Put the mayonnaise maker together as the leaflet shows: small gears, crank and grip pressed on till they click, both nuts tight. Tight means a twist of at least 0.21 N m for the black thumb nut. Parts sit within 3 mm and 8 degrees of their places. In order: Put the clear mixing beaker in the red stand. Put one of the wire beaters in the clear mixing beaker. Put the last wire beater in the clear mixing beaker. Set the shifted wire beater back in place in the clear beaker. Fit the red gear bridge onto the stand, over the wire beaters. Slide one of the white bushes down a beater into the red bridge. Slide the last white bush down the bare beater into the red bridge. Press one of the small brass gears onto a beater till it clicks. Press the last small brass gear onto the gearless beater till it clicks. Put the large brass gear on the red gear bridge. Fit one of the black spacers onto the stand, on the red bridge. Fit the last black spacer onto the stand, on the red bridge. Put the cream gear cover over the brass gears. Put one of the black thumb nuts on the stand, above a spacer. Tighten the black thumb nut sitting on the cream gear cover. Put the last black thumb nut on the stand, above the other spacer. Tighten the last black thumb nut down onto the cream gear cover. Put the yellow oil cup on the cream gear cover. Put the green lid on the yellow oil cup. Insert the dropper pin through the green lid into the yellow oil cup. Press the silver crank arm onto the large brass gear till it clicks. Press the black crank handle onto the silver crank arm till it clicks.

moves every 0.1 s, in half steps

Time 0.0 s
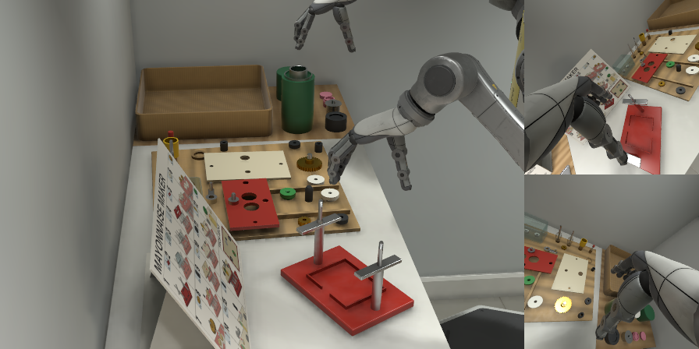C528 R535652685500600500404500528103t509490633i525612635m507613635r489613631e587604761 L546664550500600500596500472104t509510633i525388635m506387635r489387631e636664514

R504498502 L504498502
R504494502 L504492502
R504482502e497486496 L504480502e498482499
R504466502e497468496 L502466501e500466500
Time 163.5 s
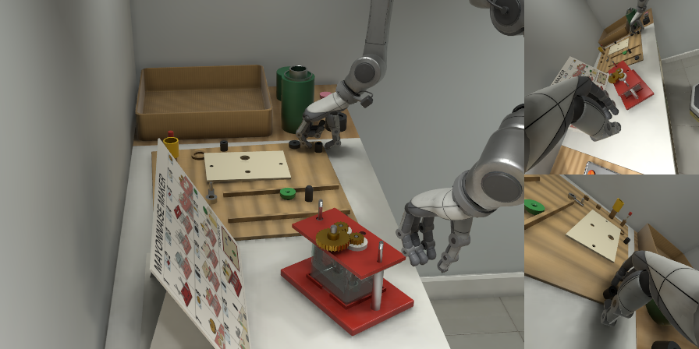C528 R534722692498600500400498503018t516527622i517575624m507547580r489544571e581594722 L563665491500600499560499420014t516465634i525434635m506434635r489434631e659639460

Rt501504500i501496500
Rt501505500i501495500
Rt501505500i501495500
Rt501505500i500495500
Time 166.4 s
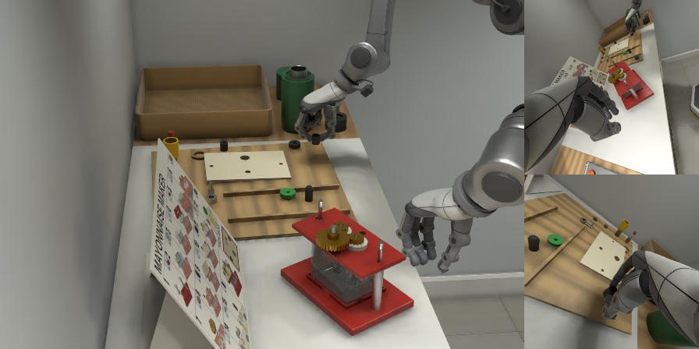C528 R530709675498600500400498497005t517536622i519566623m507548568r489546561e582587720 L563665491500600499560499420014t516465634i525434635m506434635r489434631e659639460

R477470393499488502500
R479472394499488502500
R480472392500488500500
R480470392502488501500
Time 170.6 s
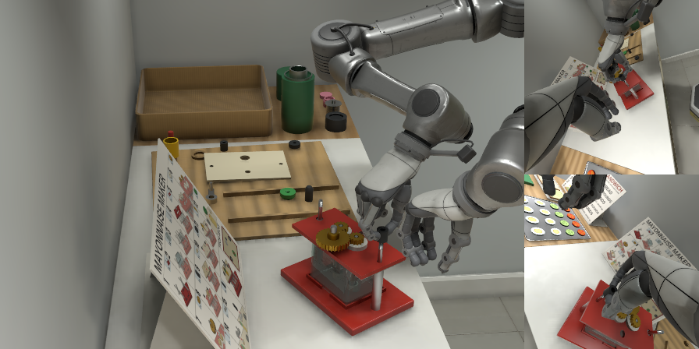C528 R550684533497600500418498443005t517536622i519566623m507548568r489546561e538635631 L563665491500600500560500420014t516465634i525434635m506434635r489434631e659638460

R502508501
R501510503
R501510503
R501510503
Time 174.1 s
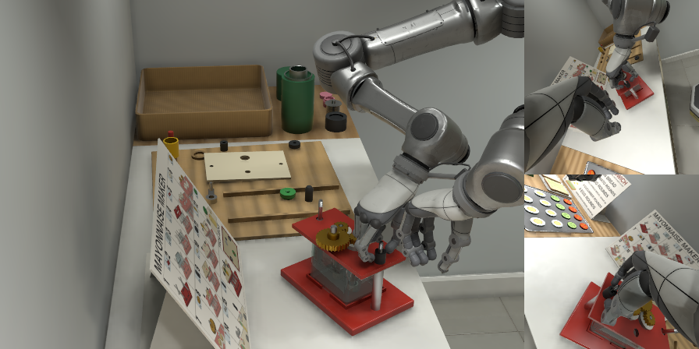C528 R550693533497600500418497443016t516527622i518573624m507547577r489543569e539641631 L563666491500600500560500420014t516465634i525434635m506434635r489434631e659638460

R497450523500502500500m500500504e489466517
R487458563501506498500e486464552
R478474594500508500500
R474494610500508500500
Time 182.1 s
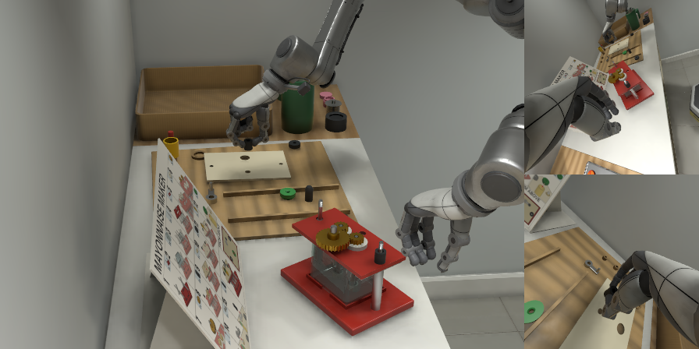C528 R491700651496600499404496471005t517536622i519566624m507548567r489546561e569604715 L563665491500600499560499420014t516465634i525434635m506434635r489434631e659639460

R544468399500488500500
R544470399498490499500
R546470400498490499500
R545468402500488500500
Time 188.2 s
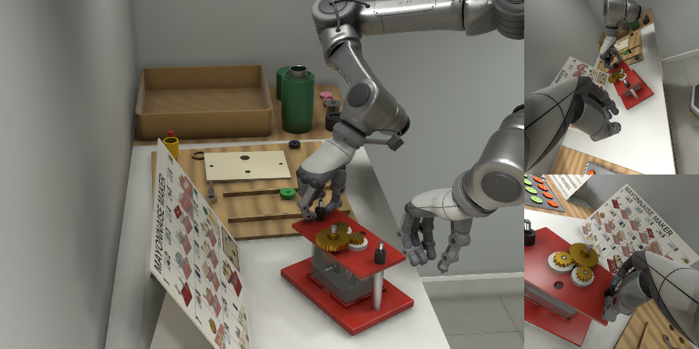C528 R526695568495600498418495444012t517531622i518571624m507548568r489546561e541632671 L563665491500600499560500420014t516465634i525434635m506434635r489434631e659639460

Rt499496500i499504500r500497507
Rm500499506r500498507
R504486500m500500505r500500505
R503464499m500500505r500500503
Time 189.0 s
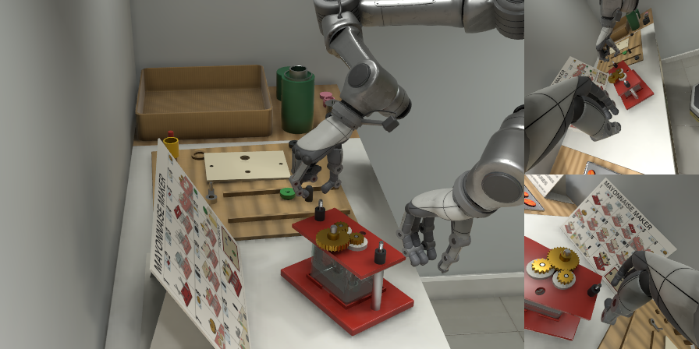C528 R524686574495600498410495456015t516529622i517574624m507547580r489543571e541627675 L563665491500600500560500420014t516465634i525434635m506434635r489434631e659639460

R478506559500540500500e506500514
R478512559502540501500e505496516
R478514559502540501500
R478514559500540500500
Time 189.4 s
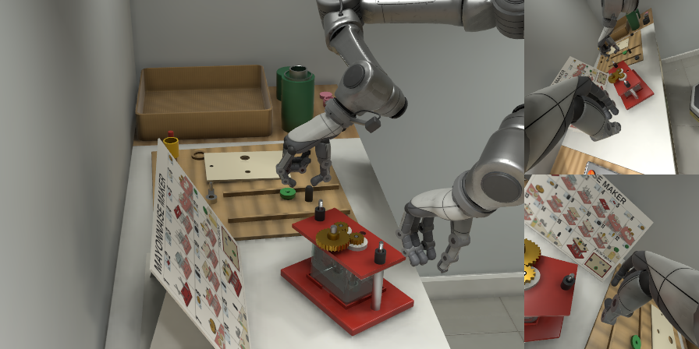C528 R518689588495600499401495487015t516529622i517574624m507547580r489543571e543627680 L563666491500600499560500420014t516465634i525434635m506434635r489434631e659638460

R477516560500540500500
R477516560502540501500
R478516559502540501500
R478516559500540500500
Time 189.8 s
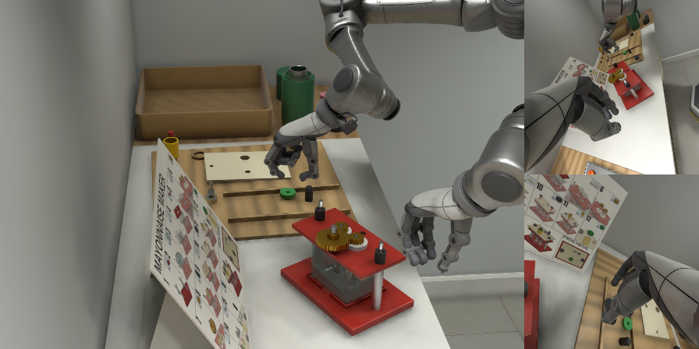C528 R513693600495600500401495516015t516529622i517574624m507547580r489543571e545628684 L563665491500600499560500420014t516465634i525434635m506434635r489434631e659638460

R478516559500540500500
R478514559502538501500e503502506
R481514558502538501500e503502504
R478514559502540501500e503504506
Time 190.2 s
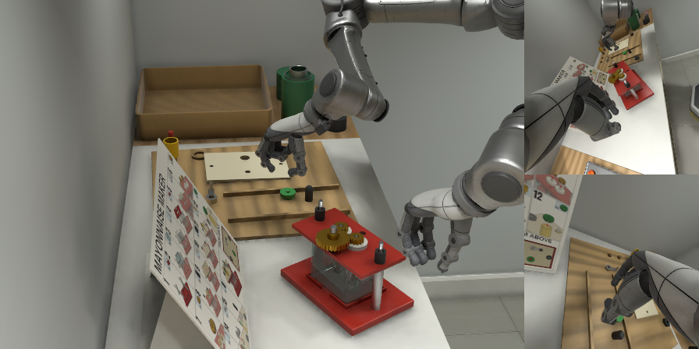C528 R508696613496600501410496544015t516529622i517574624m507547580r489543571e547629687 L563665491500600499560500420014t516465634i525434635m506434635r489434631e659638460

R478514559500540500500e503502506
R478514559500538500500
R479514557501538503500
R479516557501540503500
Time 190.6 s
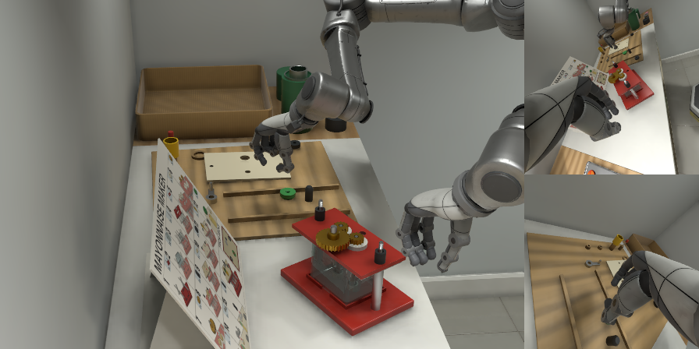C528 R503700625496600502427495568015t516529622i517574624m507547580r489543571e548629690 L563665491500600499560500420014t516465634i525434635m506434635r489434631e659639460

R479516557502540501500
R480514560502540501500
R478514559501538503500
R478516559501538503500
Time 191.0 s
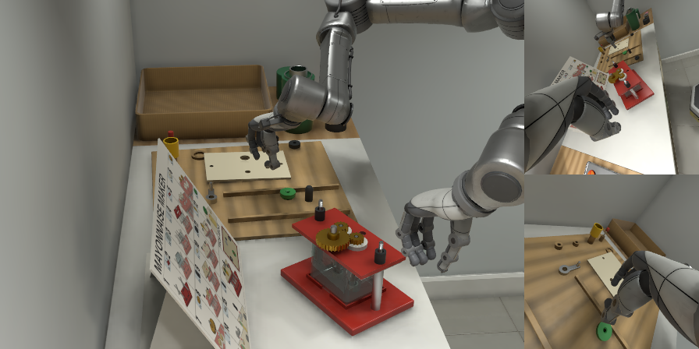C528 R497704638496600503449495586015t516529622i517574624m507547580r489543571e550630692 L563665491500600499560500420014t516465634i525434635m506434635r489434631e659639460

R479518557499540502500e499504497
R481520558499540502500
R479520557501538503500
R481526553502534501500
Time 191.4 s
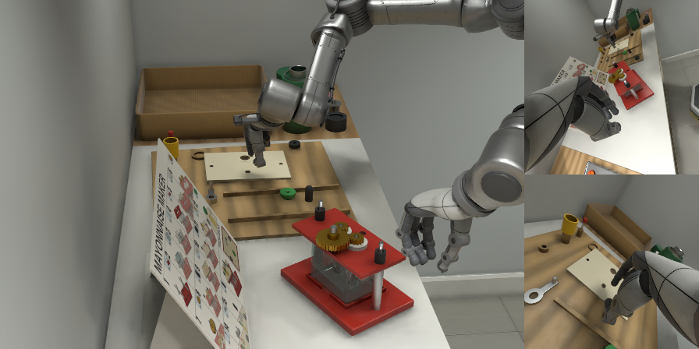C528 R493709650496600504476495597015t516529622i517574624m507547580r489543571e550632692 L563665491500600499560499420014t516465634i525434635m506434635r489434631e659639460

R485530542502528501500
R492532528501518503500
R498522512501510503500
R503508504
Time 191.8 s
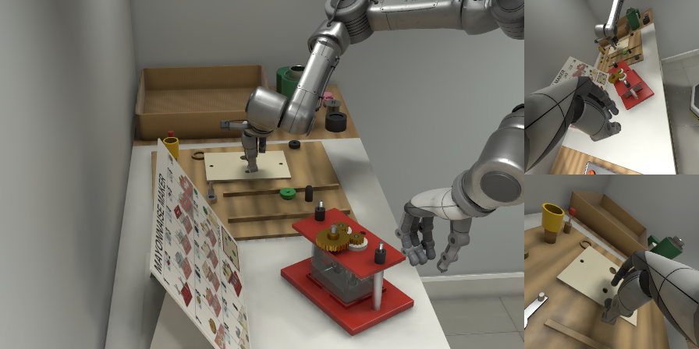C528 R491715655496600505487495599015t516529622i517574624m507547580r489543571e550636691 L563665491500600499560499420014t516465634i525434635m506434635r489434631e659639460

hold
hold
hold
hold
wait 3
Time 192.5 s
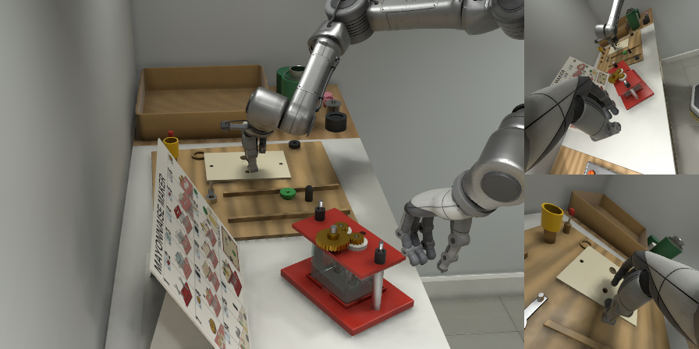C528 R491715655496600505488494599015t516529622i517574624m507547580r489543571e550636691 L563665491500600499560499420014t516465634i525434635m506434635r489434631e659639460

R501512498498500499500t500501500i500498499
R501528498t500504499i501495498m500500499r500500499
R501532498498500499500t500501500i500498499m500501500r500500501
R503526499t500504499i500496499m500500499r500500499
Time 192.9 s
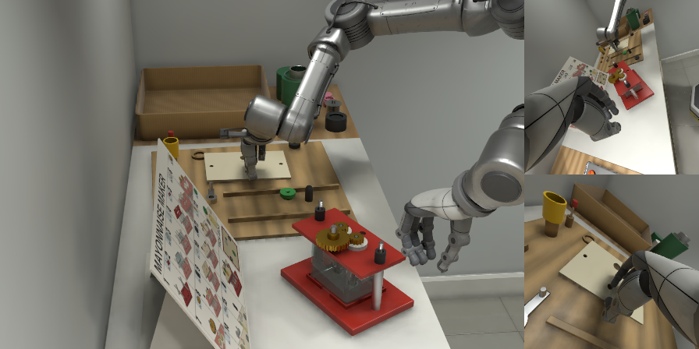C528 R490721655497600504488496599012t516531622i518571623m507547580r489543571e550639690 L563665491500600499560499420014t516465634i525434635m506434635r489434631e659639460

Rt500499501i500501501m500500501r500500501
hold
R503496499
hold
hold
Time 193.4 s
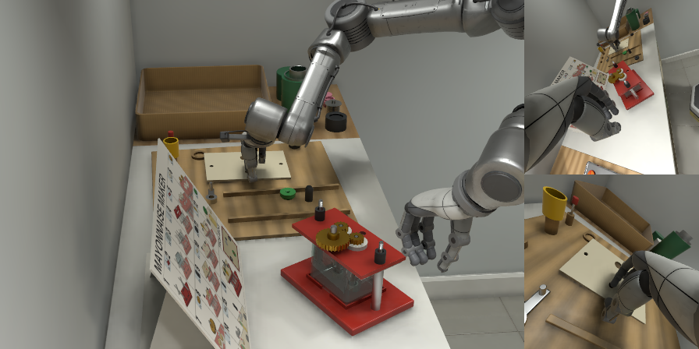C528 R490722655497600504488496599013t516530622i518571623m507547580r489543572e550640689 L563665491500600499560499420014t516465634i525434635m506434635r489434631e659639460

R503500499
R503502499
R502504501
R502504501
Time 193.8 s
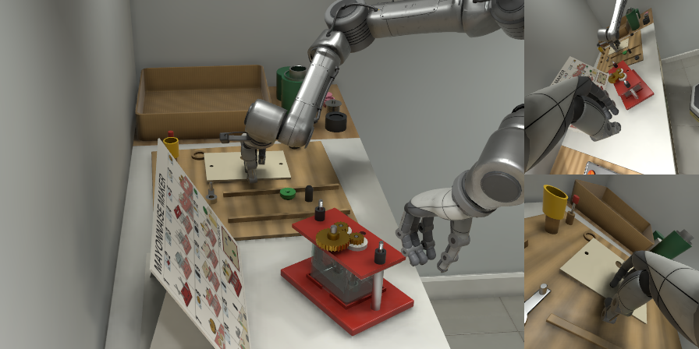C528 R490723655497600504488496599013t516530622i518571623m507547580r489543572e550640689 L563665491500600499560499420014t516465634i525434635m506434635r489434631e659639460

R503504499
R503502499
hold
Ri499501501
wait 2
Rt500504500i500497500
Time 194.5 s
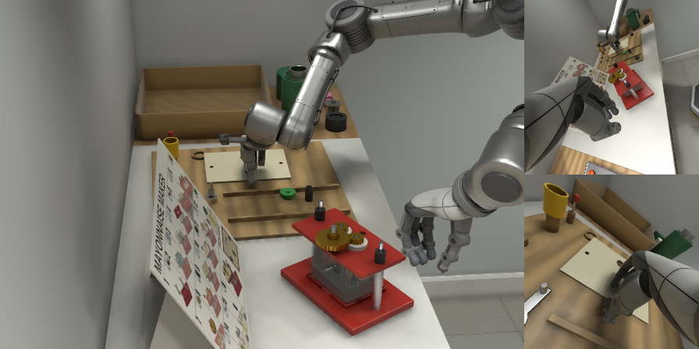C528 R490723655497600504488496599012t516530622i518571624m507547580r489543572e550641689 L563665491500600499560499420014t516465634i525434635m506434635r489434631e659639460

Rt501505500i501495500
Rt501506500i501495500
Rt501506498i501495498m500500499r500500499
Rm500500498r500500498
Rt500505498
R502500501m500500498r500500498
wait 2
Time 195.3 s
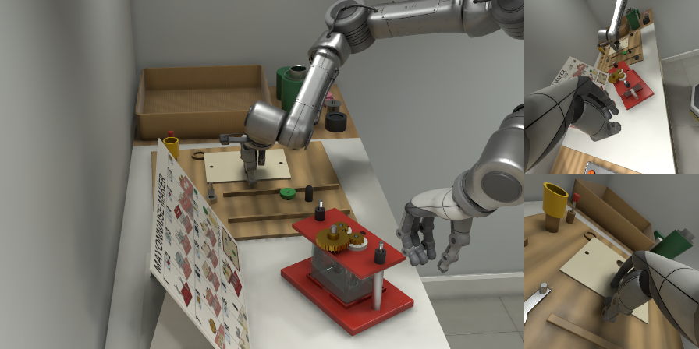C528 R490723655497600504488496599010t517532623i518568623m507547577r489543569e550641689 L563665491500600499560499420014t516465634i525434635m506434635r489434631e659639460

hold
R502498501
R502496501
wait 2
Rt501507498m500500499r500501499
Rt501508498i501494498
Rt501509498i501493498m500500499
Rt501510497i501492497m500500499r500500499
Rt501511497i501491497
Rt501512496i501491496m500500499r500500499
hold
Rt502513495i502489495m500500499r500500499
Rt502514495i502488495
Rt502515495m500500499
Rt502516494i502487494r500500499
Rt502516494i503486494
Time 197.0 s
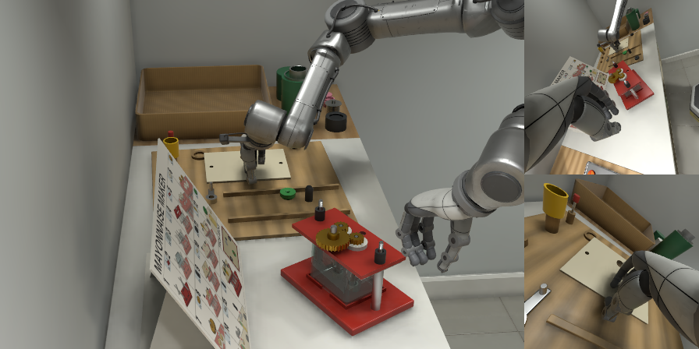C528 R490723655497600504488496599009t517532623i518568624m507547574r489544566e550641689 L563665491500600499560499420014t516465634i525434635m506434635r489434631e659639460

Rt502517494m500500499
Rt502518493i503485493
Rt502519493i502484493
R503498499t502519493i502483492m500501499r500501499
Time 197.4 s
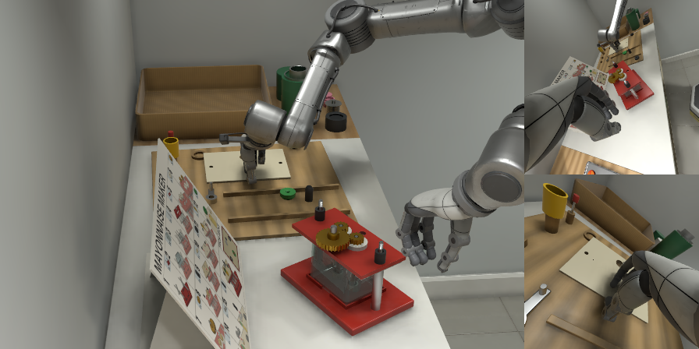C528 R490723655497600504488496599009t517532623i518569624m507547573r489544565e550641689 L563665491500600499560499420014t516465634i525434635m506434635r489434631e659639460

Rt503520492
Rt503521492i504482491
Rt503522492i504481491m500500499
Rt503522491i504480490r500500499
Rt503522490i502479489
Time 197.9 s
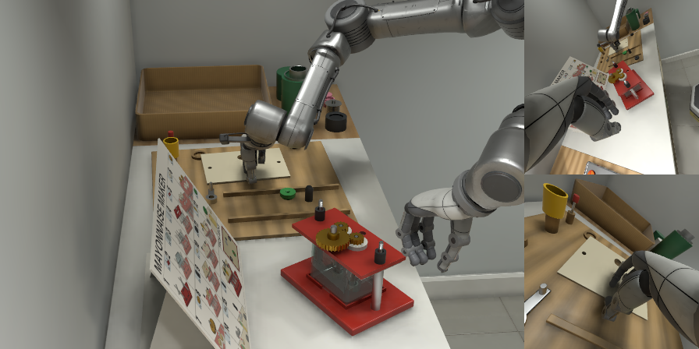C528 R490723655497600504488496599009t517533623i521569624m507548572r489545564e550641689 L563665491500600499560499420014t516465634i525434635m506434635r489434631e659639460

Rt503523490
Rt503524490i502478488m500500499
Rt504525490i505477488
Rt503525489i501477487r500500499
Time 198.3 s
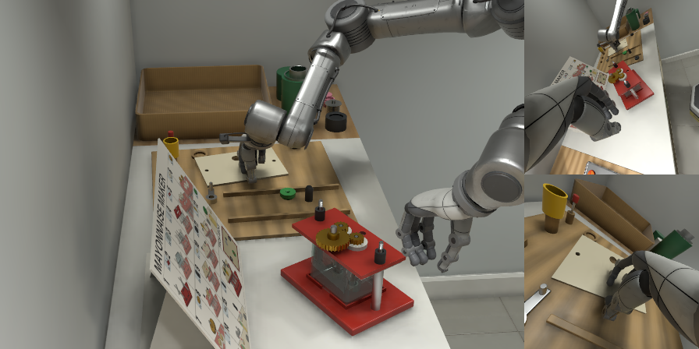C528 R490723655497600504488496599007t517534623i527568624m507548571r489545564e550641689 L563665491500600499560499420014t516465634i525434635m506434635r489434631e659639460

Rt504525489i496476486
Rt504526488i504475485m500500499
Rt504527488i504474485
R504496500t505528487i505473484
R504482500t505528487r500501499
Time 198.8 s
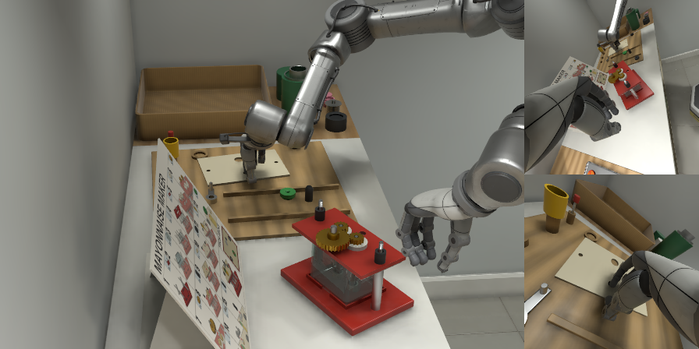C528 R490723655497600504488496599009t517533623i520569625m507548570r489545563e550640689 L563665491500600499560499420014t516465634i525434635m506434635r489434631e659639460

R502464501t505529487i505472483
R502452501t505529486i505472482m500501499
R504450502t505530485i506471481e493472501
R504456502t505531485
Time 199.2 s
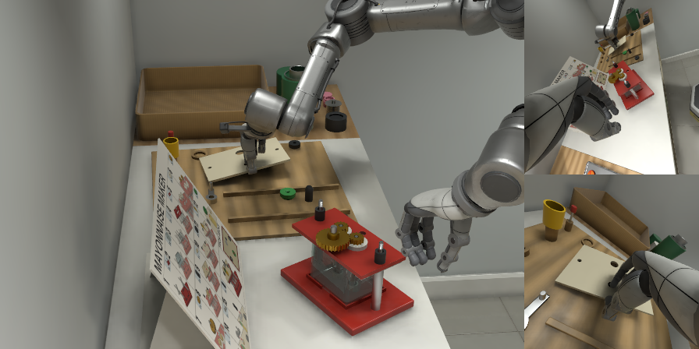C528 R490715655497600503487496599009t517533622i518569625m507549569r489546562e550636691 L563665491500600499560499420014t516465634i525434635m506434635r489434631e659639460

R502464501t505531485i506469480r500500499
R501476498t505531485i507469479m500500499
Rt505532485i507468478
R503494499t505532485i507467477
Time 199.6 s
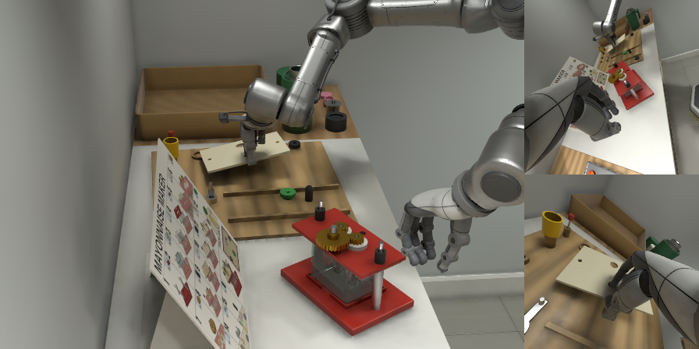C528 R490711655497600503488496599009t517534622i518570625m507549569r489546561e550633692 L563665491500600499560499420014t516465634i525434635m506434635r489434631e659639460

Rt505532484
R504496500t505532484i508467476
R504500500502500501500t505532484
R503506499t505532484m500500499
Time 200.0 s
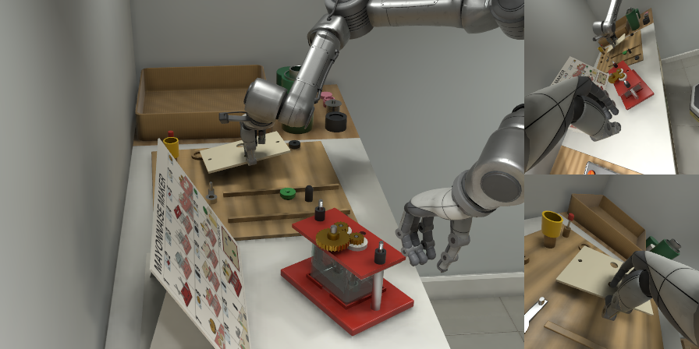C528 R490711655497600504488496599009t517534622i518570625m507549568r489546561e550633692 L563665491500600499560499420014t516465634i525434635m506434635r489434631e659639460

R503508499t505532485
R503508499t505532485
R503508499t505532485i508466476r500501499
R503508499t505532485
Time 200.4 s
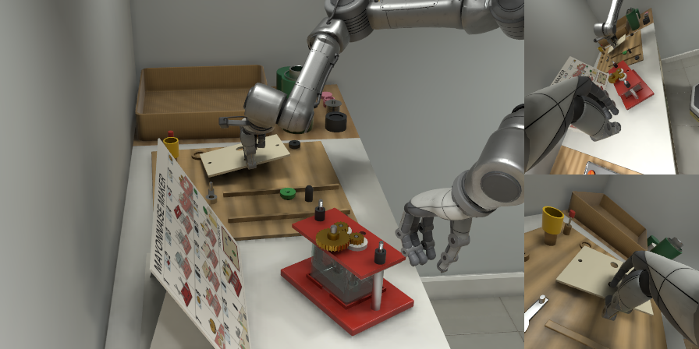C528 R490714655497600504488496599009t517534622i518570625m507549567r489546561e550635691 L563665491500600499560499420014t516465634i525434635m506434635r489434631e659639460

R503508499t505532485
R503508499t505532485
R504506500t505532485
R504506500t505532485
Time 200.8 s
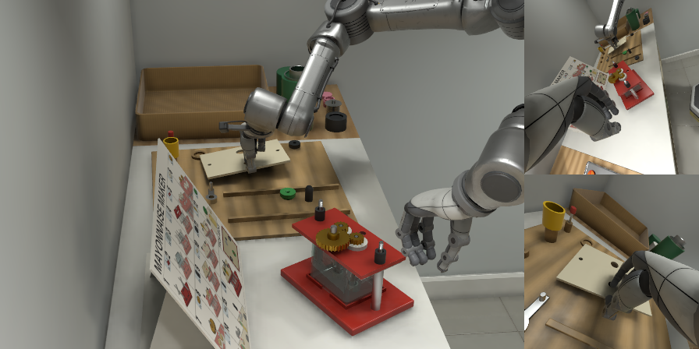C528 R490716655497600504488496599008t517535622i518570625m507549567r489547560e550636691 L563665491500600499560499420014t516465634i525434635m506434635r489434631e659639460

R503508499t505532484
R503510499t505532484
R503508499t505532484
R503508499t505532484
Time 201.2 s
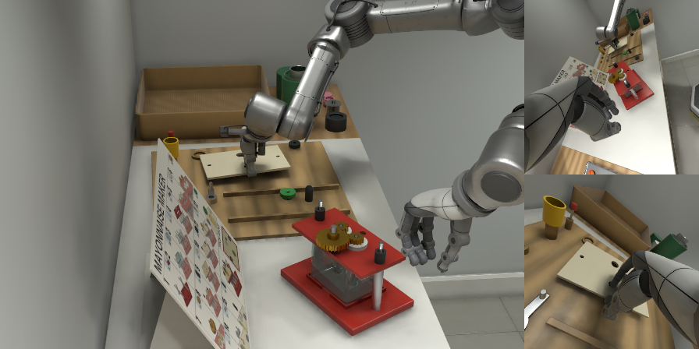C528 R490719655497600504488496599008t517535623i518570625m507549567r489547560e550638690 L563665491500600499560499420014t516465634i525434635m506434635r489434631e659639460

R503508499500498500500t505532484
R504508500t505532484i508466475
R504506502t504532484
R503508499t505532484
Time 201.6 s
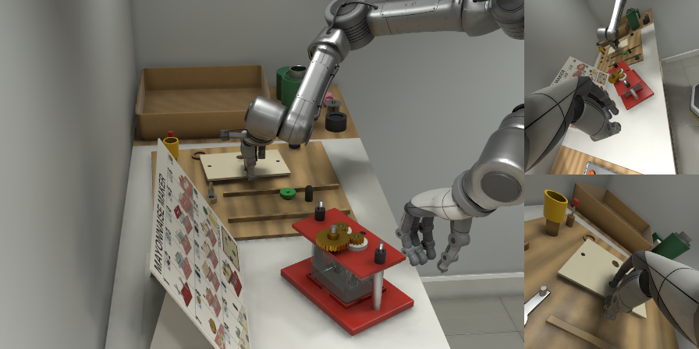C528 R490721655497600504487496599009t517534623i518570625m507549567r489547560e550639690 L563665491500600499560499420014t516465634i525434635m506434635r489434631e659639460

R503508499t505532484i508466476
R503506499t505532484
R503502499t505532483
R503500499t505533483i508467477
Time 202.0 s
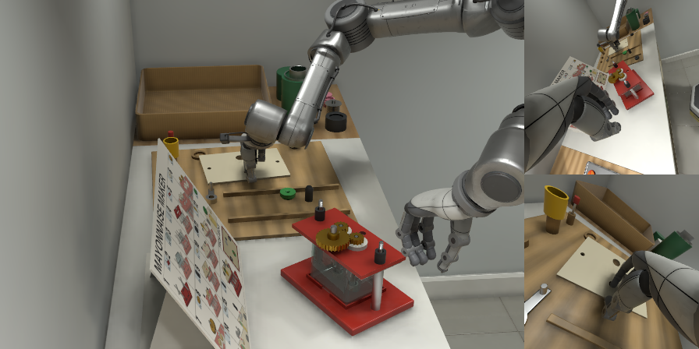C528 R490723655497600504487495599009t517534623i518570624m507549567r489547560e550640689 L563665491500600499560499420014t516465634i525434635m506434635r489434631e659639460

Rt505533483i508467478
Rt505533483
Rt503520492i504480490
Rt500502499i500498499
Rt500499500i500501500
hold
Rt500498500i500502500
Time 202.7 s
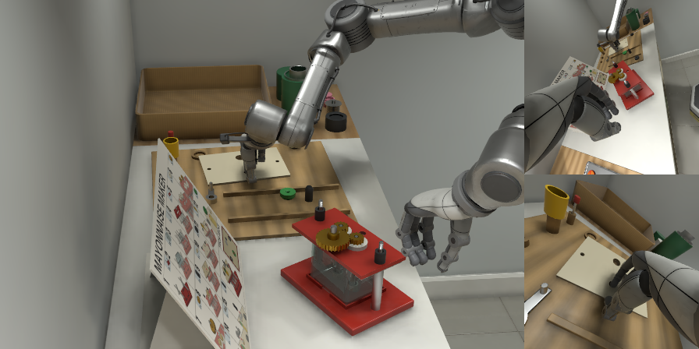C528 R490723655497600504487496599011t517532624i518570624m507549567r489547560e550640689 L563665491500600499560499420014t516465634i525434635m506434635r489434631e659639460

hold
Rt499496500i499504500
hold
Ri499503500
Ri500503501
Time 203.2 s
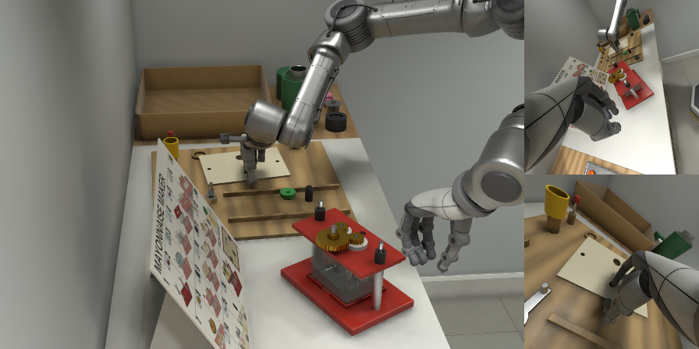C528 R490723655497600504487496599016t516529624i518574624m507549567r489547560e550640689 L563665491500600499560499420014t516465634i525434635m506434635r489434631e659639460

hold
hold
Ri499502500
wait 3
R503482499
R503466499
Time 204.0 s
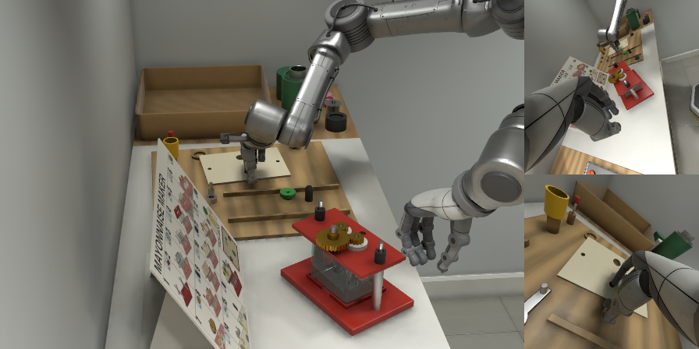C528 R490722655497600504487496599017t516528624i517576624m507549567r489547560e550640689 L563665491500600499560499420014t516465634i525434635m506434635r489434631e659639460

R504462502499502502500t500499499i500499500m500499503r500499503
R505468503t500500499i500497500m500499506r500499505
R504480500500502500500i500496500m500499506r500499506
R503492499t500501500m500500507r500499506
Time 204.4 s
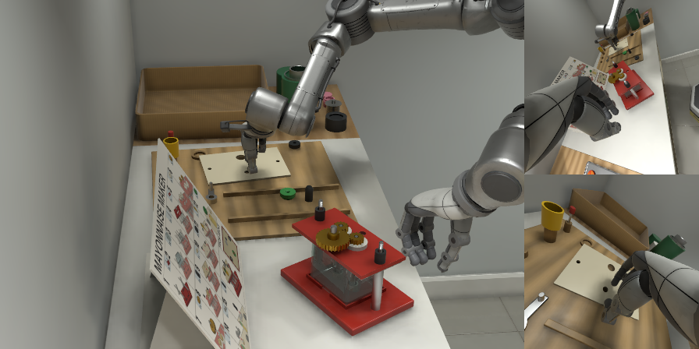C528 R490716656496600504488496599016t516528623i517573624m507547573r489546565e551636691 L563665491500600499560499420014t516465634i525434635m506434635r489434631e659639460

Rt500501500m499500506r500499505
Rm499500505r500498504
Rt500501499m500500503r500498503
R504504500504494502500
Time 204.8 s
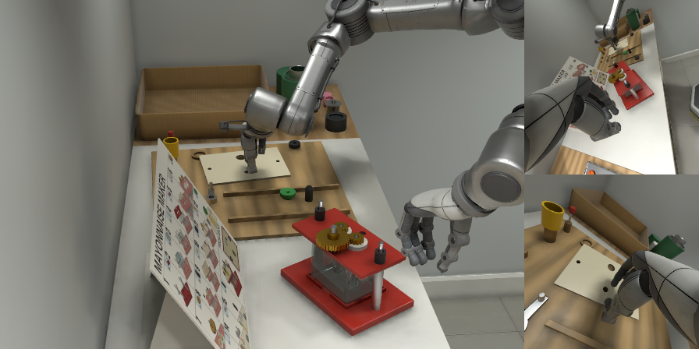C528 R490716655496600504488496599014t516529623i518572624m507547579r489544571e551636691 L563665491500600499560499420014t516465634i525434635m506434635r489434631e659639460

R504510502505488503500m500500501
R504518502507484504500
R504520502506484505500
R504522500503490504500e500508496
